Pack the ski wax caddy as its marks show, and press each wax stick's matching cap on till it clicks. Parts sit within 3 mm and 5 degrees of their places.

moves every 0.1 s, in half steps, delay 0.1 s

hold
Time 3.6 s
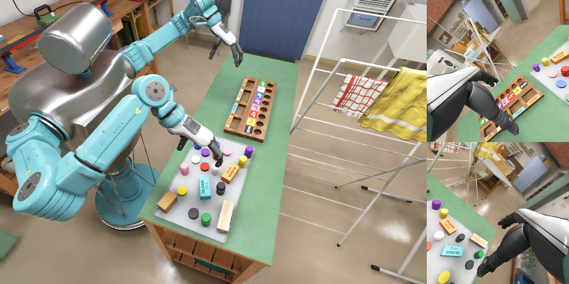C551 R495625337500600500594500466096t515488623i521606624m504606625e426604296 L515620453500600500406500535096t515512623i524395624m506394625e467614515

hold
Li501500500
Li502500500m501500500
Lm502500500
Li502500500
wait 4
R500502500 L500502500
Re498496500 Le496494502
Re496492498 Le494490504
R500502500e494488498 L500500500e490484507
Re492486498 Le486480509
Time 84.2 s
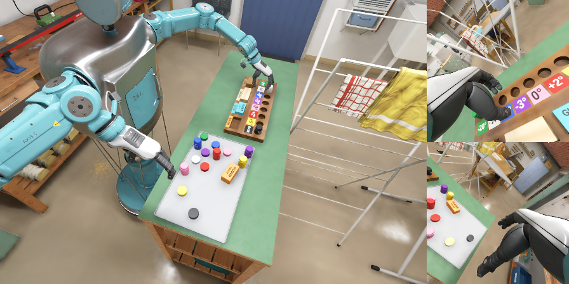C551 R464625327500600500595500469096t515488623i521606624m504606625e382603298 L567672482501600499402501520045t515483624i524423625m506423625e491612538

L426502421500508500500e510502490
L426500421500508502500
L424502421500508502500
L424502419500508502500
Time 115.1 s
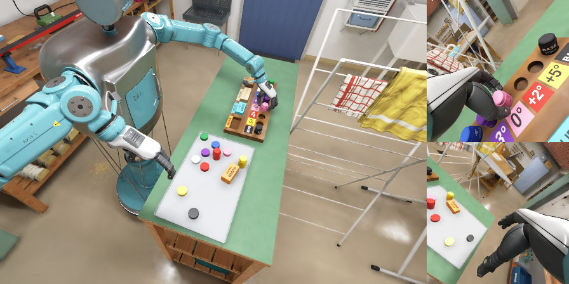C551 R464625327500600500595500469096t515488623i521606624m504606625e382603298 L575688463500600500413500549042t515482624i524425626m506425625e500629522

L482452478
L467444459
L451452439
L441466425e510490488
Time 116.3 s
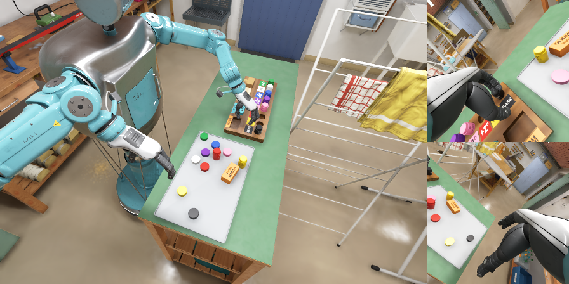C551 R464625327500600500595500469096t515488623i521606624m504606625e382603298 L541675422501600500413501549045t515483624i524423626m506423625e505629509

L432500417500500502500
L430500417
L430500417e504510416
L432502419e498508414
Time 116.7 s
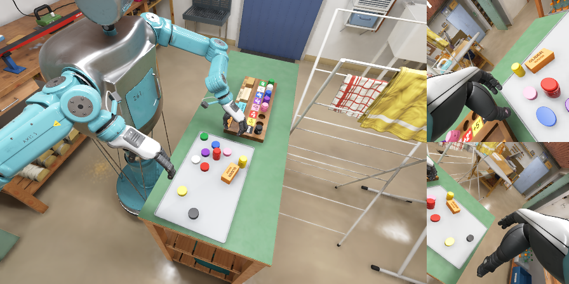C551 R464625327500600500595500469096t515488623i521606624m504606625e383603298 L526675405500600500413500549045t515483624i524423626m506423625e508633493

L437506423e492510416
L443514431e487512424
L459520451
L477522472
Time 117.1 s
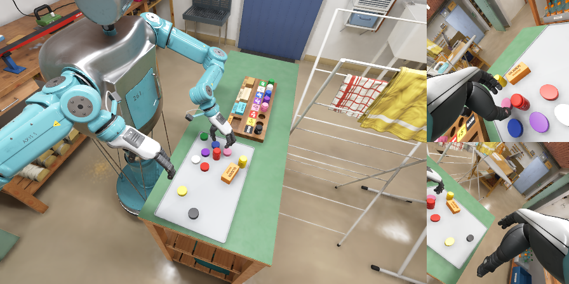C551 R464625327500600500595500469096t515488623i521606624m504606625e382603298 L514677389500600500413500549045t515483624i524423626m506423625e506635475

L490516488
hold
hold
hold
L500512502
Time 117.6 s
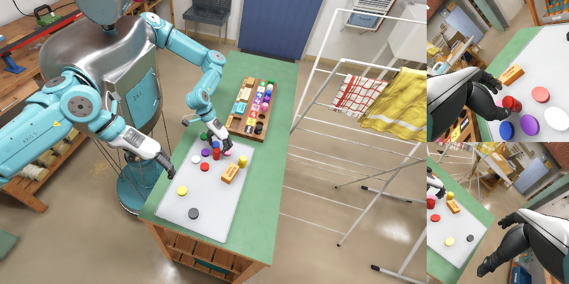C551 R464625327500600500595500469096t515488623i521606624m504606625e382603298 L512680387500600500413500549045t515483624i524423626m506423625e505637471

L500528502
L500538502
L500540502t500497500i500503500m500502500
L500532500t500495500i500505500m500505500
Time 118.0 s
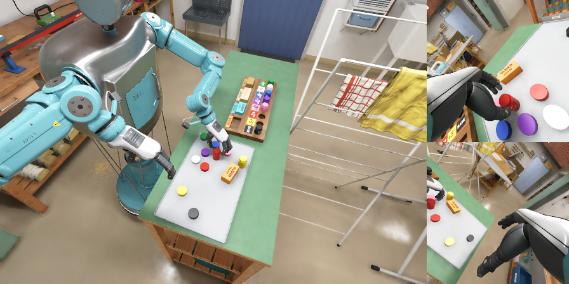C551 R464625327500600500595500469096t515488623i521606624m504606625e382603298 L512684387500600500413500549045t515483624i524423626m506423625e504639472

L500524500t500495500i500505500
Lt500496500i500505500m500505500
L500504500t500496500i500505500m500505500
Li500505500m500505500
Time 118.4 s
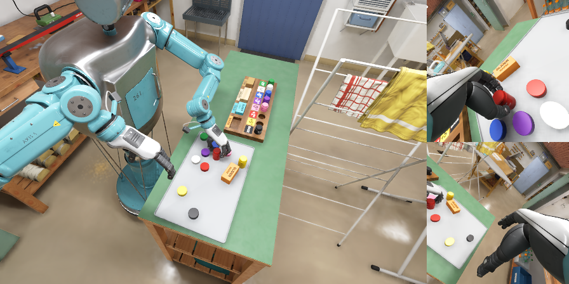C551 R464625327500600500595500469096t515488623i521606624m504606625e382603298 L512690387500600500413500549034t515478624i523429626m506429625e503642472

Lt499500500i500503500m500505500
Lt500496499i500503499m500501499
Lt501486497i499507498m500505498
Lt502480495i499508498m500506497
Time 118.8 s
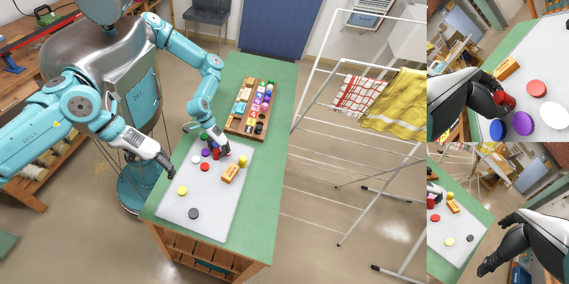C551 R464625327500600500595500469096t515488623i521606624m504606625e382603298 L512690387500600500413500549031t515478624i524432626m506432625e503642472

Li499508498m500507498
Li499510498m500508498
L500490500
L500476500m500508497
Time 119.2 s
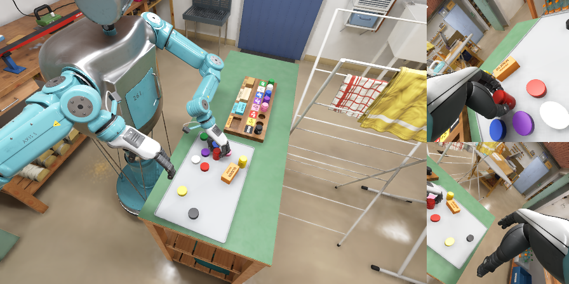C551 R464625327500600500595500469096t515488623i521606624m504606625e382603298 L511690387500600500413500549028t515476624i524432626m506432625e503641472

L504454504e514474502
L510430510e520462506
L522418524e522458520
L539422541t502481495e523458540
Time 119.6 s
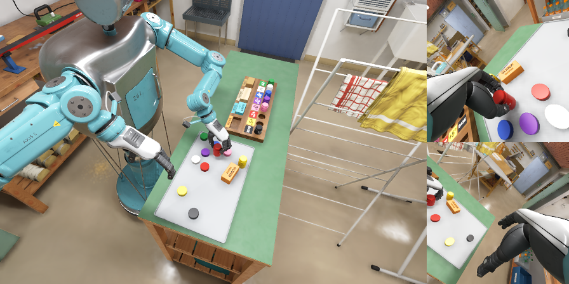C551 R464625327500600500595500469096t515488623i521606624m504606625e382603298 L512680388500600500413500549028t515476624i524432626m507433625e505637473

L555442557t502478494i498512497m499509497
L567470571t503475493i498513496m499511496
L571490577t503475492
L574498579i498514496
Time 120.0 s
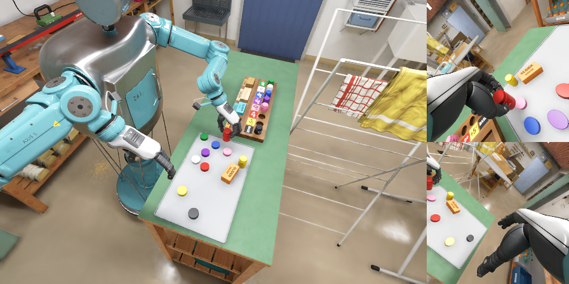C551 R464625327500600500595500469096t515488623i521606624m504606625e382603298 L525668402500600500413500549028t515475624i524432626m506433625e509630489

L574500579t503475492e496486580
L576500579e491484574
L576500579e489486568
L574500579e487488562
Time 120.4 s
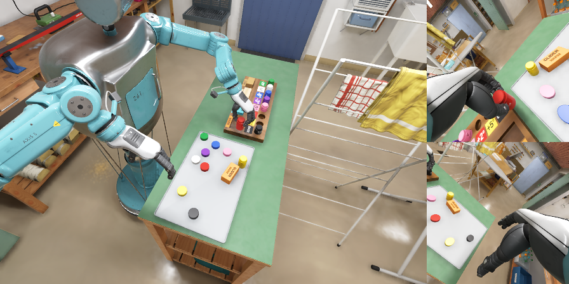C551 R464625327500600500595500469096t515488623i521606624m504606625e382603298 L539668416500600500413500549028t515475624i524432626m506433625e508628501

L576502579e487488552
L576502579e485488548
L574508579e485492542
L571518577e487498532
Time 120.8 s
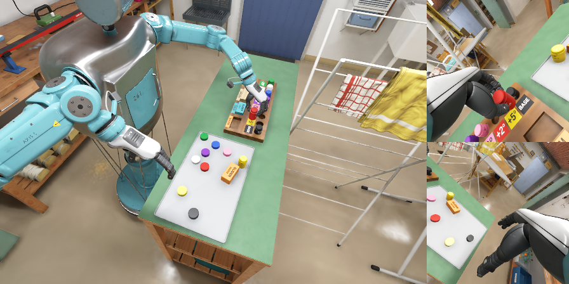C551 R464625327500600500595500469096t515488623i521606624m504606625e382603298 L555668433500600500413500549028t515475624i524432626m506433625e505625513

L565534569e488506522
L553552557500500498500e490514514
L535558537e492518506
L516550518
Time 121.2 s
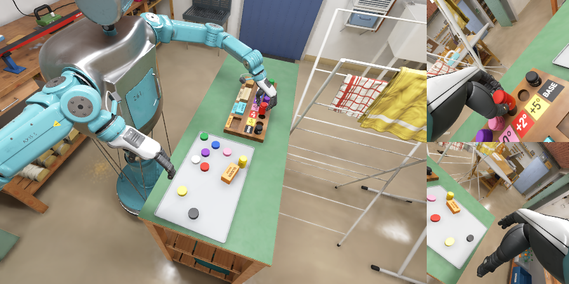C551 R464625327500600500595500469096t515488623i521606624m504606625e382603298 L568675447500600500413500549028t515475624i524432626m506433625e503626518

L506532506
hold
hold
hold
